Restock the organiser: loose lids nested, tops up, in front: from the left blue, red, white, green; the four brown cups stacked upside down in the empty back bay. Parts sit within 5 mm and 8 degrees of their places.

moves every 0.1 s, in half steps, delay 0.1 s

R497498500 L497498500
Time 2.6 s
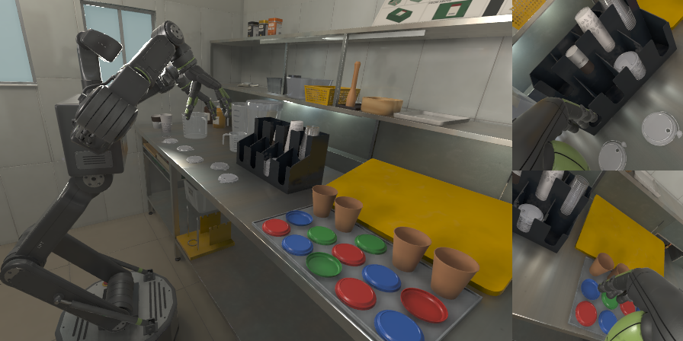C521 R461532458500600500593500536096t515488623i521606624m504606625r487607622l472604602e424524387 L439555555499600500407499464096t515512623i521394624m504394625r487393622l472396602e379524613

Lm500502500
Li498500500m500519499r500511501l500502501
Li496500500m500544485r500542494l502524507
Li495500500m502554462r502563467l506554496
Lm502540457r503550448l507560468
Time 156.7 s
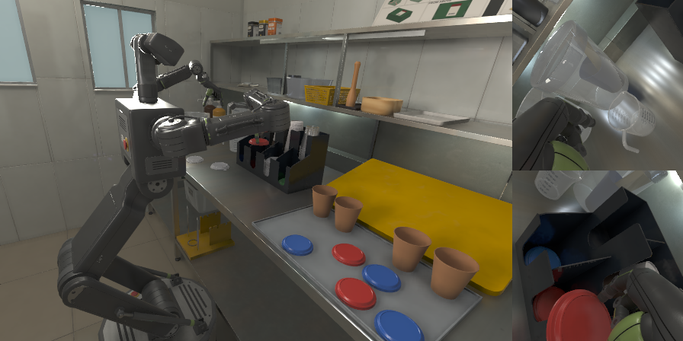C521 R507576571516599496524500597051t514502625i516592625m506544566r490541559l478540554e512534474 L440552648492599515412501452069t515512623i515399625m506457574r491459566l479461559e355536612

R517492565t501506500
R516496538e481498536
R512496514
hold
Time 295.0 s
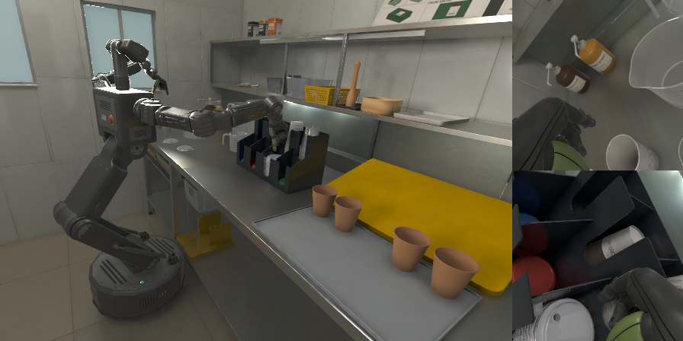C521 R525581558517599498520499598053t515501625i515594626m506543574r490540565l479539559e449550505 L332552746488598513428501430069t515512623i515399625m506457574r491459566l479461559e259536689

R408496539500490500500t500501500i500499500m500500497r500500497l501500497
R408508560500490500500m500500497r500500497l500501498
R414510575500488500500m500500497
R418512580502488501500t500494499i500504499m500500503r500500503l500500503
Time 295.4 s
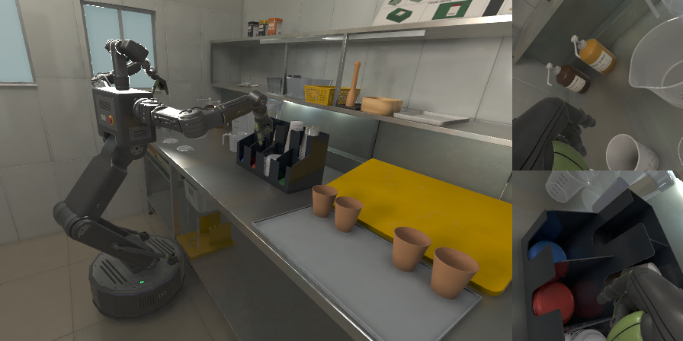C521 R505578567518598499513499599048t515504625i515590627m506544569r490540561l479540555e441550496 L331552746488598513428501430069t515512623i515399625m506457574r491459566l479461559e259536689

R421512580502488501500t500498499i500502499m500500505r500500505l500499504
R422510581502488501500t500502500i500499500m500500502r500500502l500500501
R422510581500488500500t500498499i500502499m500500503r500500502l500500502
R422510581500488500500r500500502
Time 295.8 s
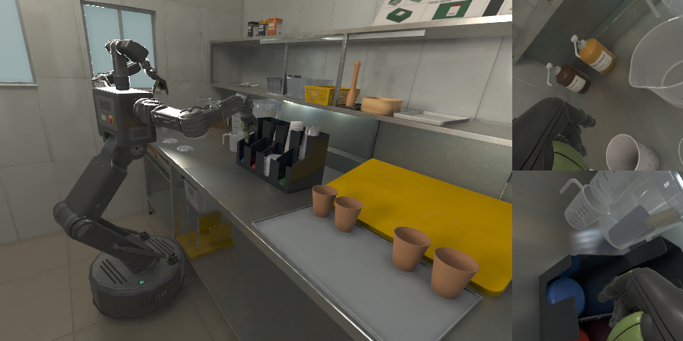C521 R488581586518598501504499600050t515503625i515592626m506543572r490540564l479539558e444550499 L331552746488598513428501430069t515512623i515399625m506457574r491459566l479461559e259536689

R423510580502488501500t500496500
R425510581502488501500t500498500i500501500
R425512581500490500500
R422512581500490500500e538502558 Le500502500
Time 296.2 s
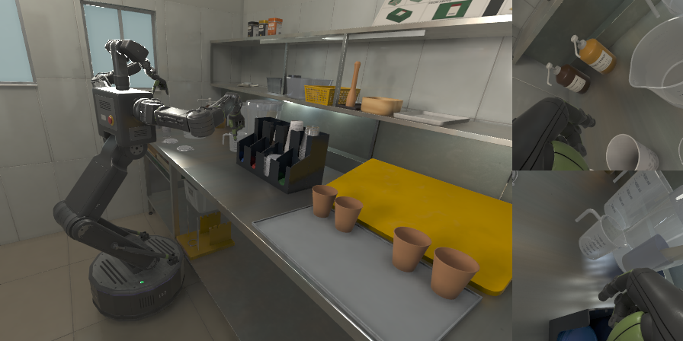C521 R474583601517598502496499600055t515499624i515595625m506543574r490540566l479539559e449551505 L331552746488599513428501430069t515512623i515399625m506457574r491459566l479461559e259536689

R422512578502488501500
R422510578503488500500
R420514577501488498500
R420512574501488498500
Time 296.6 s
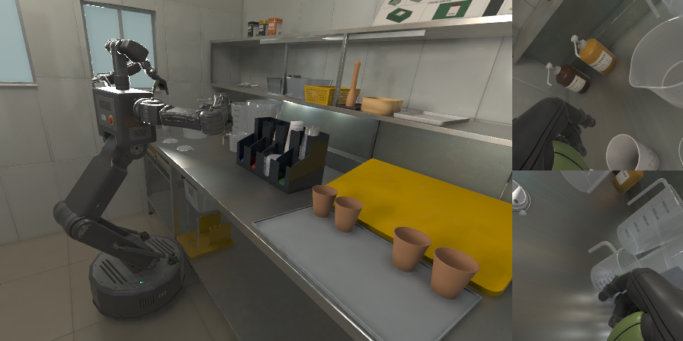C521 R457586619517599503488499599056t515499624i515595625m506543574r490540566l479539559e457551519 L331552747488599513428501430069t515512623i515399625m506457574r491459566l479461559e259536689

R420512574502488501500e527502594
R420512574502490501500e520500600
R418512573501490498500e516502602
R417514572501488498500
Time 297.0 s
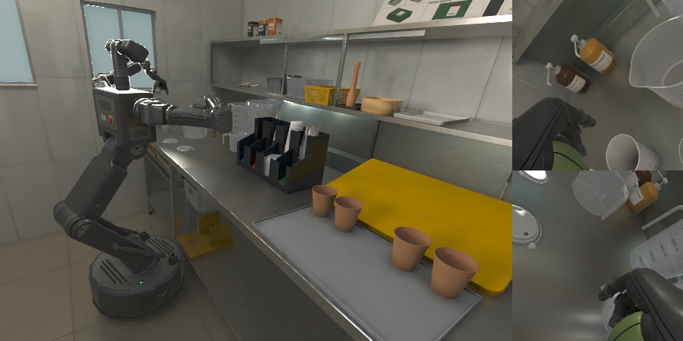C521 R438590639517598505479499598056t515499624i515595625m506543574r490540566l479539559e464552545 L331552747488599513428501430069t515512623i515399625m506457574r491459566l479461559e259536689

R417514572502488501500
R415514571502488501500
R415514568502488501500
R415516568502488501500e473502607
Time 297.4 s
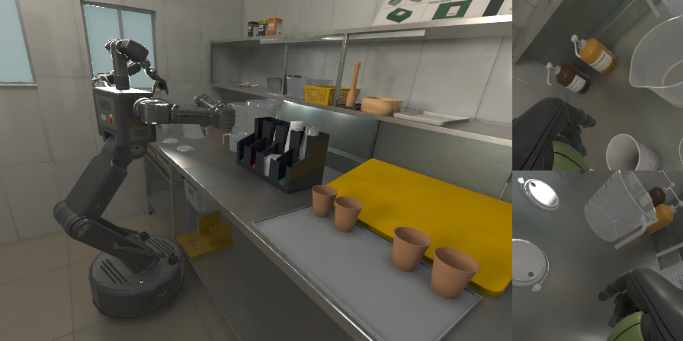C521 R422593653517598506471499596056t515499624i515595625m506543574r490540566l479539559e464554563 L331552747488599513428501430069t515512623i515399625m506457574r491459566l479461559e259536689

R413516567500488500500e466502606
R415514565501488498500e461508600 Le500500500
R413516564503490500500e452514595
R413516564503490500500e445514592
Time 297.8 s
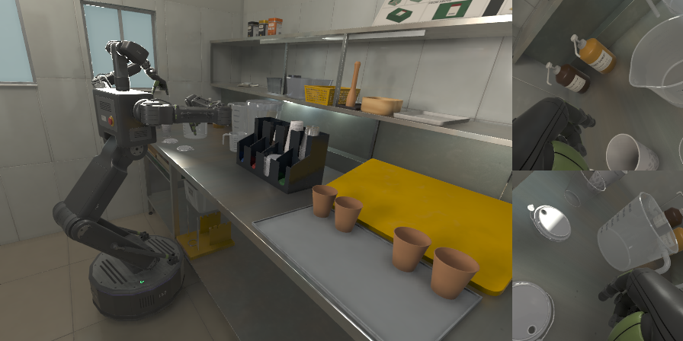C521 R403597668516598506463500593056t515499624i515595625m506543574r490540566l479539559e457556586 L331552747488599513428500430069t515512623i515399625m506457574r491459566l479461559e259537689

R412524562502488501500e438516587
R410522561502488501500e436510580
R411522560502492501500
R413526558502494501500
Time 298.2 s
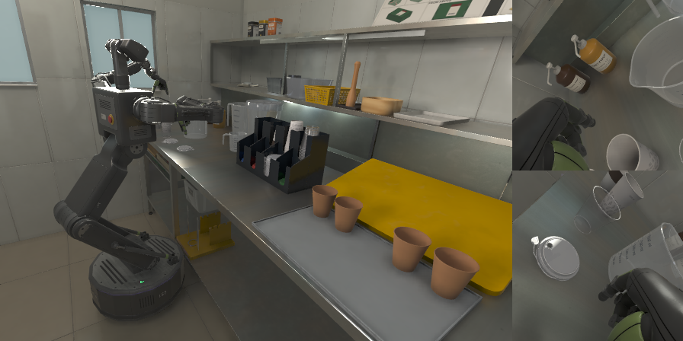C521 R382603684515598508455500589056t515499624i515595625m506543574r490540566l479539559e441559609 L331552747488599513428500430069t515512623i515399625m506457574r491459566l479461559e259537689

R413528558
R415538555503498500500
R427540547
R448534533
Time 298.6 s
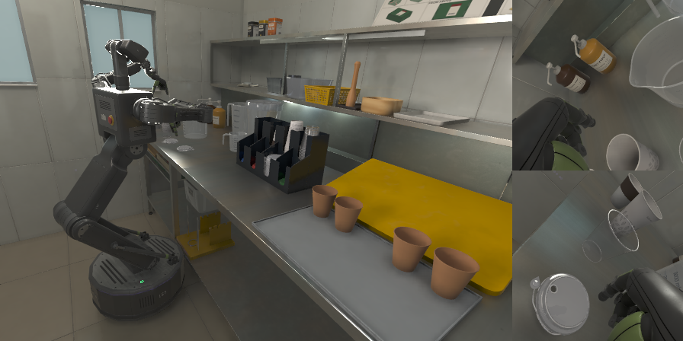C521 R365609696515598509453499588056t515499624i515595625m506543574r490540566l479539559e428562619 L331552747489599513428501430069t515512623i515399625m506457574r491459566l479461559e259536689

R469524519
hold
R498500499
hold
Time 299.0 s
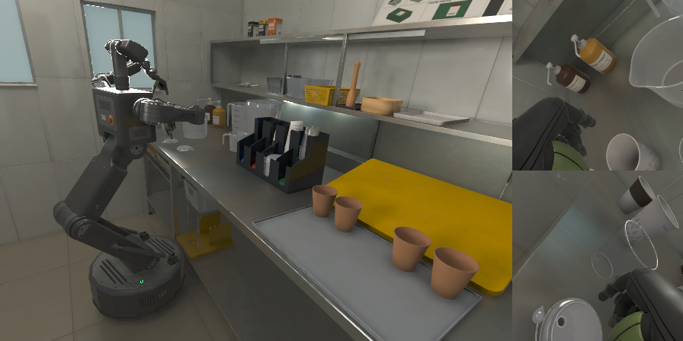C521 R357615701515598509453499588056t515499624i515595625m506543575r490540566l479539559e419565623 L331552747488599513428501430069t515512623i515399625m506457574r491459566l479461559e259536689

hold
hold
hold
R502500497
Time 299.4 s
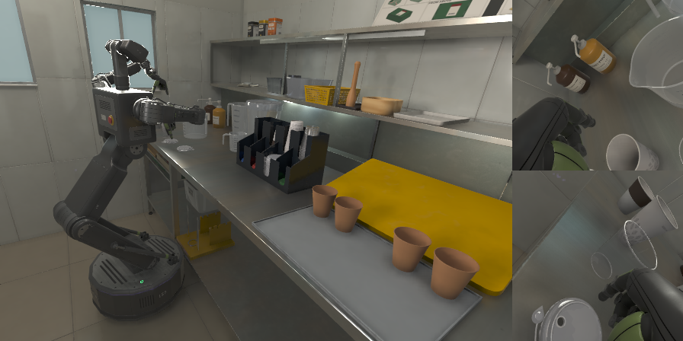C521 R357615701515598510453499588056t515499624i515595625m506543575r490540566l479539559e419566623 L331552747489599513428501430069t515512623i515399625m506457574r491459566l479461559e259536689

hold
hold
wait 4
R501500496500496500500
R501504496500490500500
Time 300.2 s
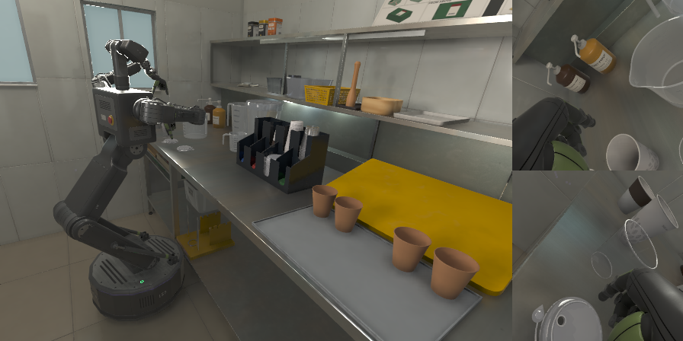C521 R358615701515598510452499588056t515499624i515595625m506543575r490540566l479539559e420566623 L331552747488599513428501430069t515512623i515399625m506457574r491459566l479461559e259536689

R502508497500488500500e504496498
R502510497499486502500e500502500
R504508498499486502500e501506498
R502508497500490500500
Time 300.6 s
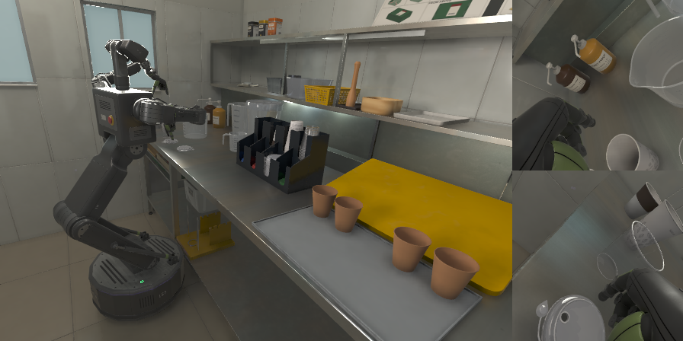C521 R358617701514599510444499583056t515499624i515595625m506543575r490540566l479539559e421566622 L331552747489599513428501430069t515512623i515399625m506457574r491459566l479461559e259536689

R502508497
R500508497500498500500
R500508497
R500508497
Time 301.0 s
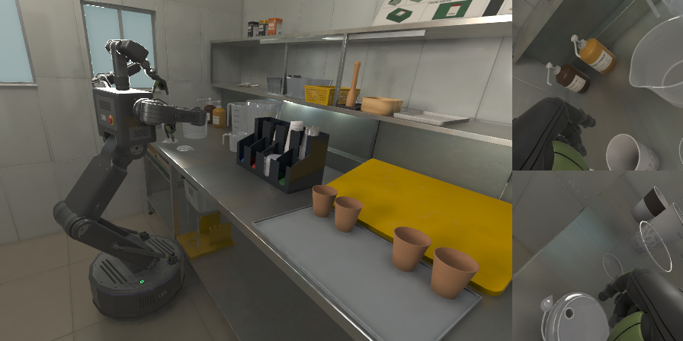C521 R358619701514598511442499581056t515499624i515595625m506543575r490540566l479539559e421567622 L331552747488599513428501430069t515512623i515399625m506457574r491459566l479461559e259536689

R500508497
R501508496
R501508496
R500496497
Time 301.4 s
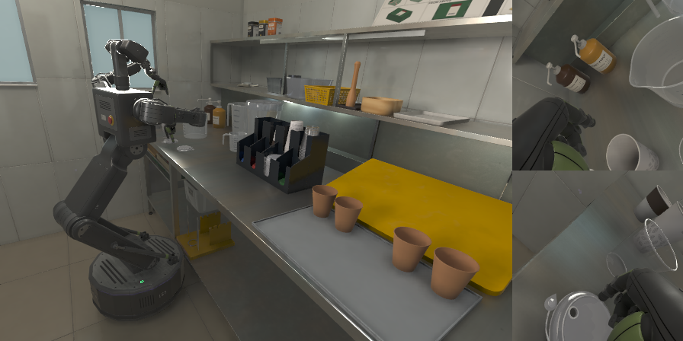C521 R358621701514598511441499581056t515498624i515595625m506543575r490540566l479539559e420568622 L331552747489599513428501430069t515512623i515399625m506457574r491459566l479461559e259536689

hold
hold
hold
R501498496
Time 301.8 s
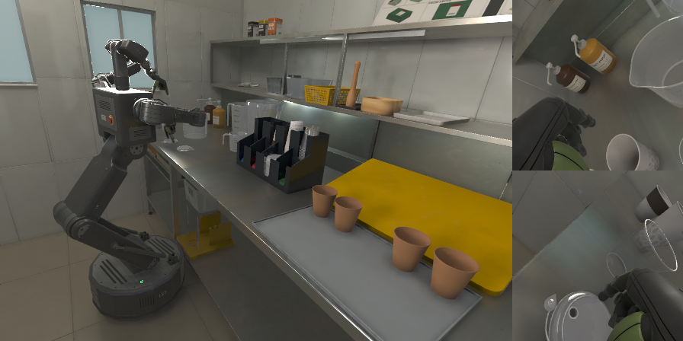C521 R358621701514599511441499581056t515498624i515595625m506543575r490540566l479539559e420568622 L331552747488599513428501430069t515512623i515399625m506457574r491459566l479461559e259536689

hold
hold
R501498498t500506500i500495500
R503496500
Rt500506500i500495500
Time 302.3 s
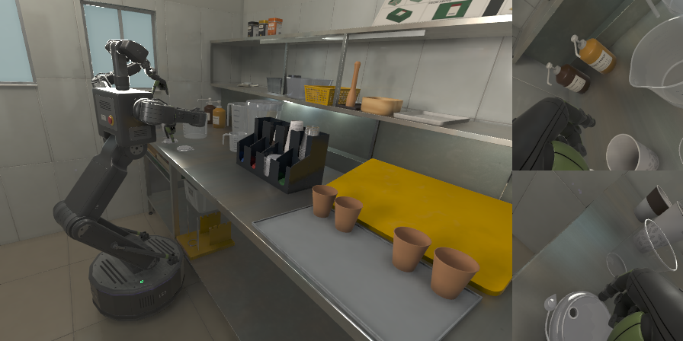C521 R358621701514598511441499581053t515500624i515593625m506543575r490540566l479539559e420568622 L331552747488599513428501430069t515512623i515399625m506457574r491459566l479461559e259536689

Rt500504501i500496501m500500499r500500499
Rt500506501i500494501m500500497r500500497l500500497
Rl501500497
Rt501507500i501493500m500500497r500500497
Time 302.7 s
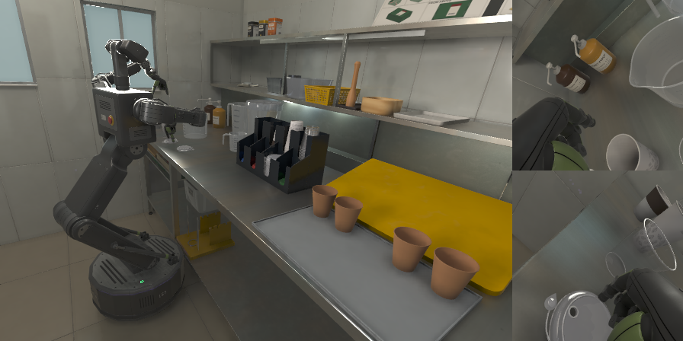C521 R358621701514599511441499581052t515501624i515593625m506543573r490540565l478539559e420568622 L331552747488599513428501430069t515512623i515399625m506457574r491459566l479461559e259536689

Rm500500497r500500497l501501498
hold
Rt500507501i500493501m500500497r500501498l500501498
hold
R500496497
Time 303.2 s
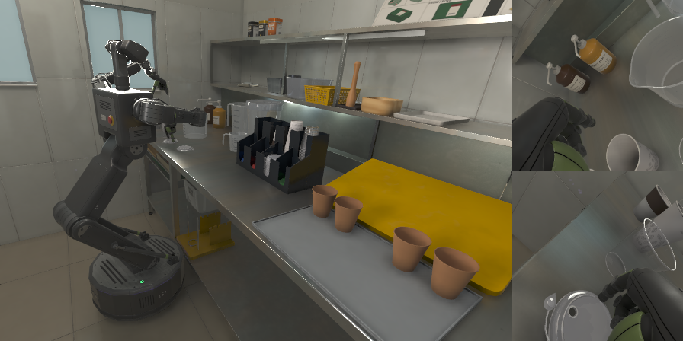C521 R358620701514598511441499581052t515501624i515592625m506543568r490541561l479540555e420568622 L331552747489599513428501430069t515512623i515399625m506457574r491459566l479461559e259536689

R500492497m500501498r499501498l500500499
R500488497
R500482497
R501478496
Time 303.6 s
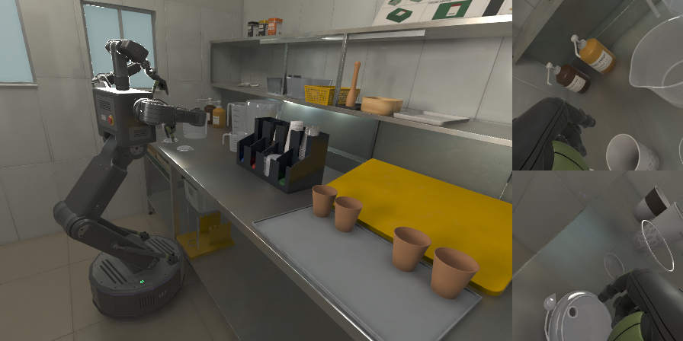C521 R358619701514598511441499581052t515501625i515592625m506544566r490542559l478541554e421567622 L331552747489599513428501430069t515512623i515399625m506457574r491459566l479461559e259536689

R509470489500502500500
R522458476500504500500
R538448462500508500500
R557448445500510500500
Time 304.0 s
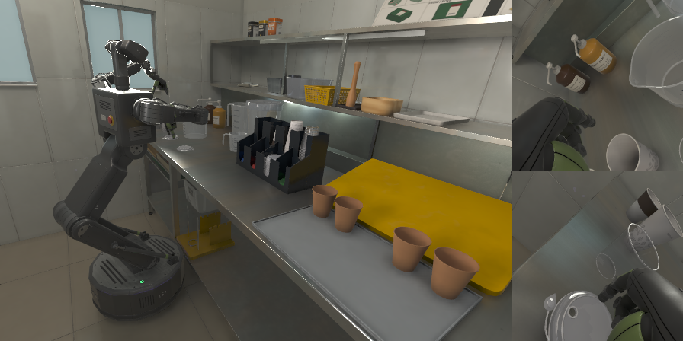C521 R363610697514598510444499583052t515501625i515592625m506544566r490542559l478541554e427563619 L331552747489599513428501430069t515512623i515399625m506457574r491459566l479461559e259536689

R568456431500512500500e569474455
R576462425500514500500e576472443
R577468423500514500500e570482438
R578472422498512499500e568486431
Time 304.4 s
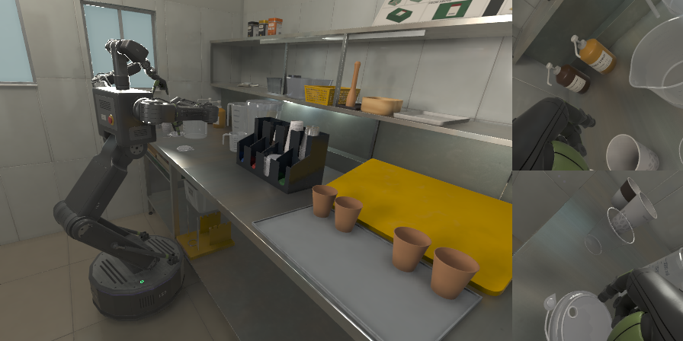C521 R378602682515598510452499588052t515501625i515592625m506544566r490542559l478541553e443559607 L331552747488599513428500430069t515512623i515399625m506457574r491459566l479461559e259536689

R578474422498512499500
R578478422497514500500
R578476422497514500500
R580478423498514499500
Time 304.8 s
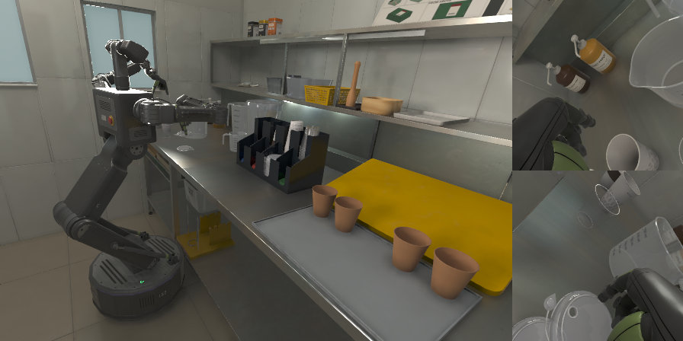C521 R392598668515598508460499592052t515501625i515592625m506544566r490542559l478541553e453557594 L331552747489599513428501430069t515512623i515399625m506457574r491459566l479461559e259537689

R580478423500514500500
R580480423499512502500e538482395
R580480423498512499500 Le500500500
R580480423498514499500
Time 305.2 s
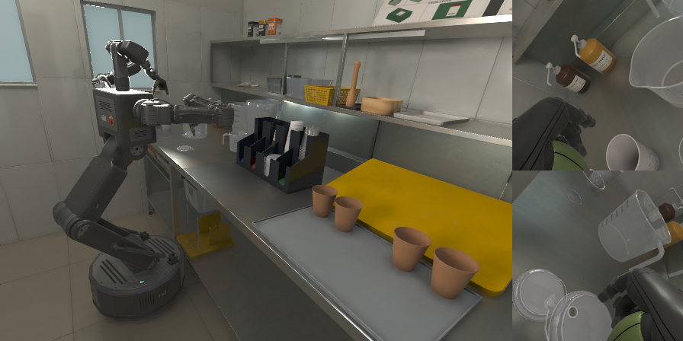C521 R412593649516598506470499595052t515501625i515592625m506544566r490542559l478541553e463553566 L331552747488599512428500430069t515512623i515399625m506457574r491459566l479461559e260537689

R580478423498514499500
R580486423497512500500
R580482423500512500500
R580482423500514500500
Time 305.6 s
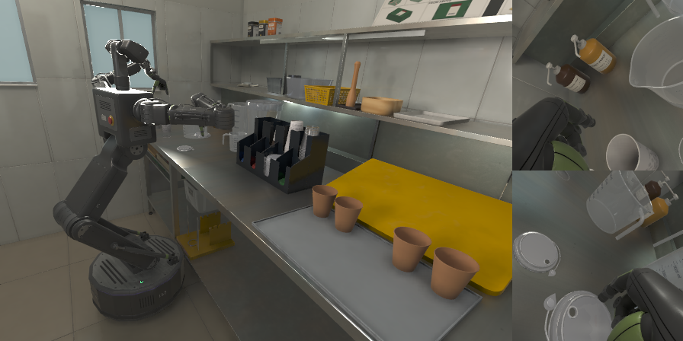C521 R429589633517598505479499598052t515501625i515592625m506544566r490542559l478541553e464552540 L331552747489599513428501430069t515512623i515399625m506457574r491459566l479461559e259537689

R580482426497514500500
R580484426497512500500
R582484427500512500500
R582484427500514500500
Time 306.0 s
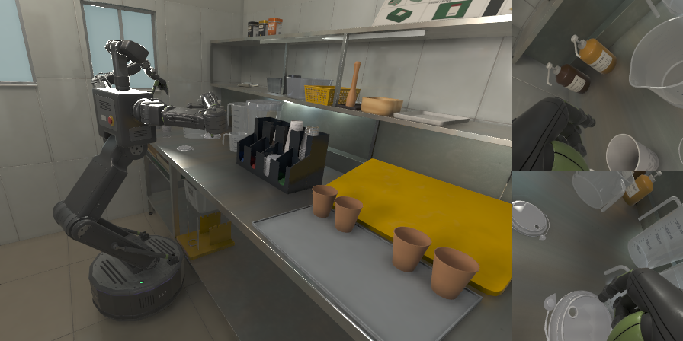C521 R447586617517599503489499599052t515501625i515592625m506544566r490542559l478541553e457551518 L331552747489599513428501430069t515512623i515399625m506457574r491459566l479461559e259537689

R580484426498514499500
R580484426498512499500
R582484427498512499500
R583484428499514502500
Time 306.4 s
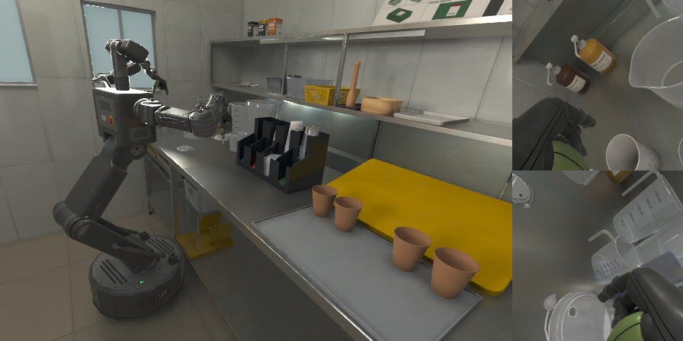C521 R464582600518598501499499600052t515501625i515592625m506544566r490542559l478541553e447551503 L331552746488599513428501430069t515512623i515399625m506457574r491459566l479461559e259537689

R585484429499514502500
R585484429500514500500
R583486431498512499500
R583486431498512499500
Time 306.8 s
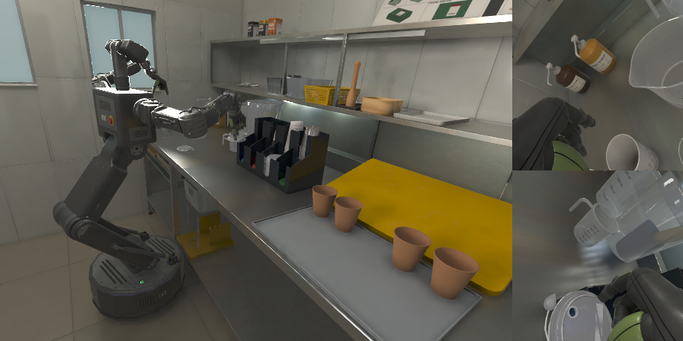C521 R482580585517599499509499600052t515501625i515592625m506544566r490542559l478541553e441550496 L331552746488599513428501430069t515512623i515399625m506457574r491459566l479461559e259537689

R585486432500512500500e495504491
R588486432500512500500e500506500
R590486436498510499500
R590486439498508499500
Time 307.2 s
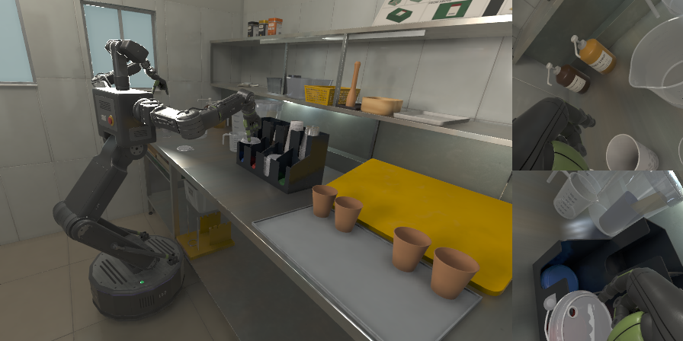C521 R501577570517599498517499599052t515501625i515592625m506544566r490542559l478541553e441551496 L331552746488599513428501430069t515512623i515399625m506457574r491459566l479461559e259537689

R591488444
R590490452
R581492463
R562494478
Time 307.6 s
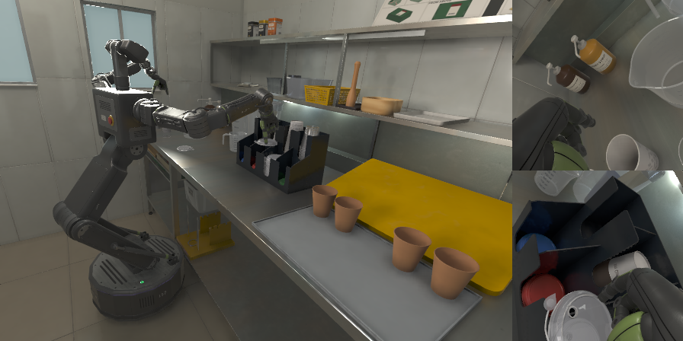C521 R520575559516599498519499598052t515501625i515592625m506544566r490542559l478541553e447550503 L332552746488599513428501430069t515512623i515399625m506457574r491459566l479461559e259537689

R540496488
R518496497
hold
hold
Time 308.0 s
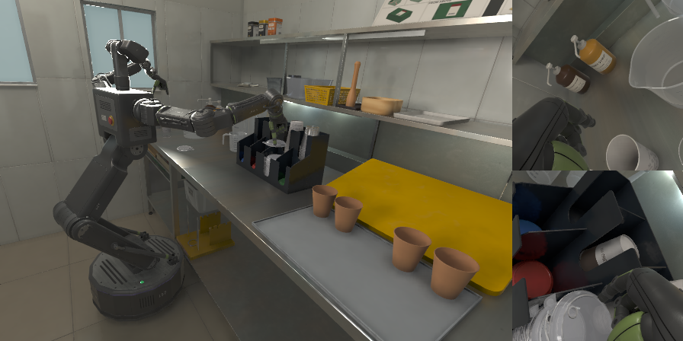C521 R526575558517599497519500598052t515501625i515592625m506544566r490542559l478541553e450550507 L332552746488599513428501430069t515512623i515399625m506457574r491459566l479461559e259537689

hold
R498498499
R498498499
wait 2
R502502501
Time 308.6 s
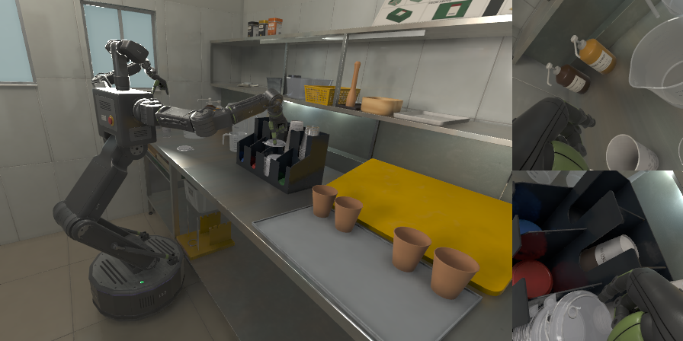C521 R526575558517598497519500598052t515501625i515592625m506544566r490542559l478541553e450550507 L332552746488599513428501430069t515512623i515399625m506457574r491459566l479461559e259537689

R505506504500498500500
R508516506502496501500
R509524507503496500500
R506538505
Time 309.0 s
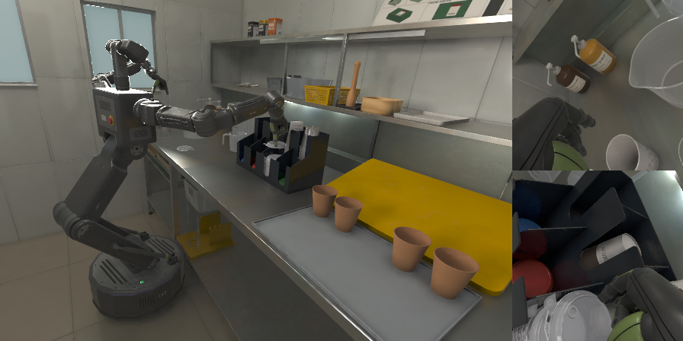C521 R527579559517599498517499599052t515501625i515592625m506544566r490542559l478541553e451551509 L332552746488599513428501430069t515512623i515399625m506457574r491459566l479461559e259537689

R502546501
R498544499
R498536499500498500500
R497530500
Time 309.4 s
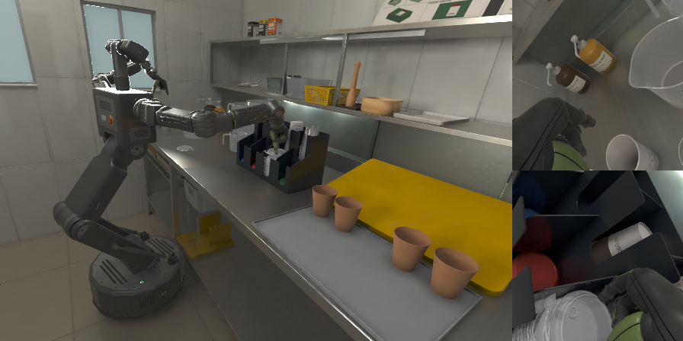C521 R528588559517598498517499599052t515501625i515592625m506544566r490542559l478541553e451552508 L332552746488599513428501430069t515512623i515399625m506457574r491459566l479461559e259537689

R497524500500498500500
R497514500500498500500
R498508499500498500500
hold
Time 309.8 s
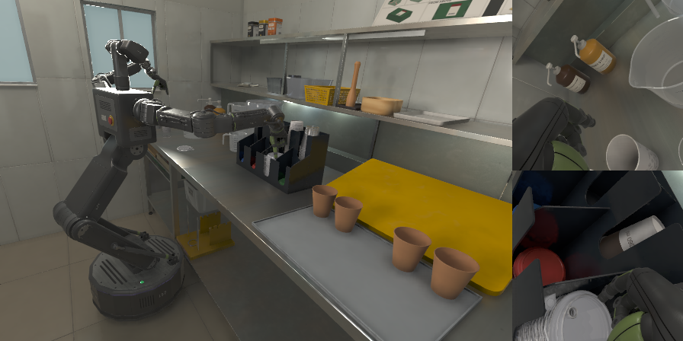C521 R528593559517599498515499599052t515501625i515592625m506544566r490542559l478541553e451552507 L332552746488599513428501430069t515512623i515399625m506457574r491459566l479461559e259537689

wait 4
R497496500
R496496502
hold
hold
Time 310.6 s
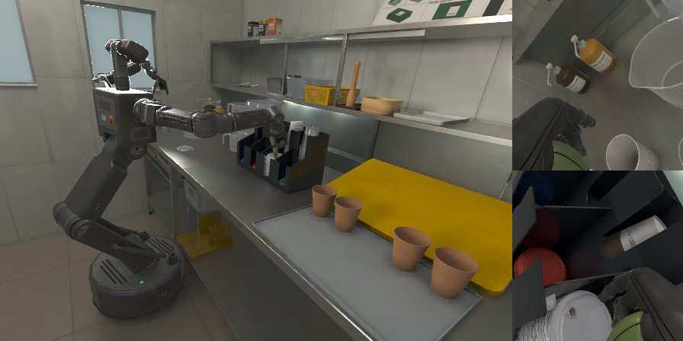C521 R528593559517599498515499599052t515501625i515592625m506544566r490542559l478541553e450552507 L332552746488599513428501430069t515512623i515399625m506457574r491459566l479461559e259537689

R498498499
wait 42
R498496499t499504500i500496500
R498494499t500501500i500499500
Rt500498500i500502500
Rt500496500i500504500
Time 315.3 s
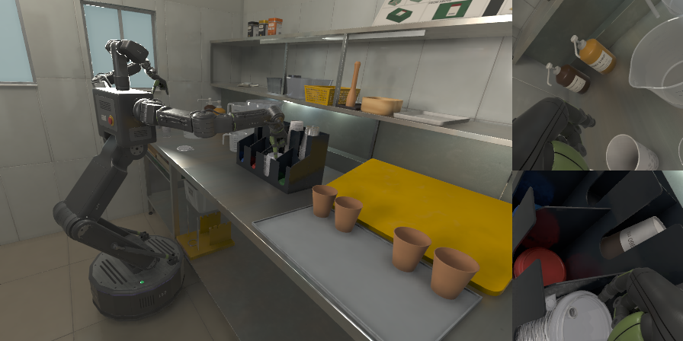C521 R528592559517599498515499599053t515501624i515593625m506544566r490542559l478541553e451552507 L332552746488599513428501430069t515512623i515399625m506457574r491459566l479461559e259537689

Rt500494500i500506500m500500501r500500501l500500501
Ri500505500m500499505r500500502l500500502
Rm500500506
Rm500500505r500500502l500500502
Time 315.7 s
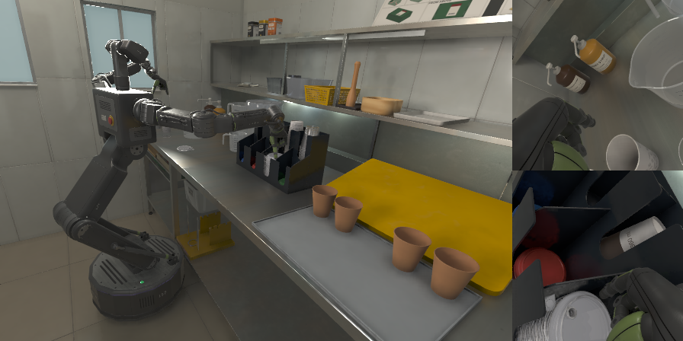C521 R528592559517599498515499599062t515494624i515599625m506544569r490541560l478541555e451552507 L332552746488599513428501430069t515512623i515399625m506457574r491459566l479461559e259537689

R497494500t500502501i500497501m500500504r500499505l501499504
R497486500t500507501i500493501m500499501r500499503l501499502
R496470499t500501500i500499500m500500502r500499503l501499503
R493450497498502499500t500503501i500497501m500500499r500500501l501500500
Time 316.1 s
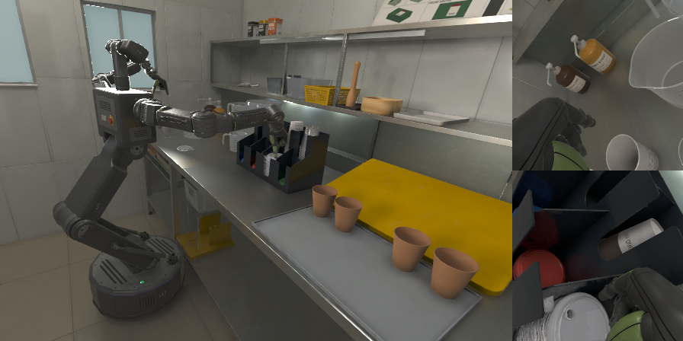C521 R528590559517599499515499599056t515499625i515595626m506543573r490540565l479539558e451552508 L332552746488598513428501430069t515512623i515399625m506457574r491459566l479461559e259537689

R482438491498500499500t500499499i500500499m500500501r500500502l500500501
R465440483498494499500t500501500i500498500r500500501
R449456477500484500500t500503500i500497500m500500498r500500498l500500498
R438476476500474500500t500500499i500501499m500500501r500499500l500500501
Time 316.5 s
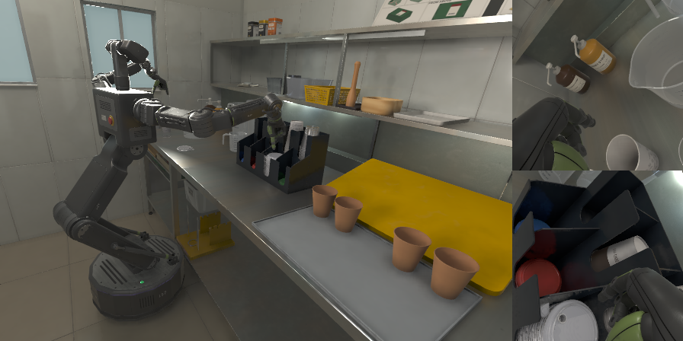C521 R521578557518598499510499600055t515499625i515594626m506543574r490540565l478539559e448551504 L332552746488599513428501430069t515512623i515399625m506457574r491459566l479461559e260537689

R431492481500466500500t501500500i500499500m500500501r500500501l500500501
R430502488500460503500t500502500i500496500m500500498r500501498l501500499
R430506495500460503500t500500499i500501500m500501500r500501500l501500500e479506478 Le500498500
R430506498499460502500t500499499m500500501r500500501
